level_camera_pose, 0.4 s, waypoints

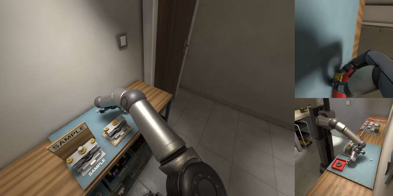R -124 551 478, 62 75 -21, 33 0 94, 6, tips 13 27 104, 13 54 105, 6 37 61, -9 34 55. Base. Camera 584, 0 67 74, 100 0 0
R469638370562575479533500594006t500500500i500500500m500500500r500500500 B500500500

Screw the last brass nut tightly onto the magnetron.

R469638370562575479533500594000t501509497i501490497m500500496r500500497
